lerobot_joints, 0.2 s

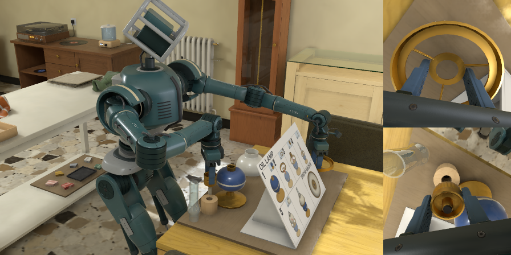R joints 85 39 -91 124 -95 89 -133, 345 -108 150, 0 0 -100, -63 77 0, 46. L joints 74 28 -74 39 -106 84 41, 619 329 69, 0 0 -100, 52 -85 0, 55. Torso joints 380. Base. Camera 939 -1313 894, -45 81 -38, 87 49 0
{"right_j1.pos": 85.4, "right_j2.pos": 38.6, "right_j3.pos": -90.5, "right_j4.pos": 124.5, "right_j5.pos": -94.8, "right_j6.pos": 89.0, "right_j7.pos": -133.3, "right_grip.pos": 42, "left_j1.pos": 73.9, "left_j2.pos": 28.5, "left_j3.pos": -73.8, "left_j4.pos": 39.5, "left_j5.pos": -105.5, "left_j6.pos": 84.4, "left_j7.pos": 41.1, "left_grip.pos": 50, "t1.pos": 379.6, "forward.pos": 0.0, "left.pos": 0.0, "turn_left.pos": 0.0}

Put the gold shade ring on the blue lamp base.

{"right_j1.pos": 85.4, "right_j2.pos": 38.6, "right_j3.pos": -90.5, "right_j4.pos": 124.5, "right_j5.pos": -94.8, "right_j6.pos": 89.0, "right_j7.pos": -133.4, "right_grip.pos": 35, "left_j1.pos": 74.1, "left_j2.pos": 28.7, "left_j3.pos": -73.7, "left_j4.pos": 40.0, "left_j5.pos": -105.5, "left_j6.pos": 84.8, "left_j7.pos": 41.4, "left_grip.pos": 41, "t1.pos": 379.7, "forward.pos": 0.0, "left.pos": 0.0, "turn_left.pos": 0.0}
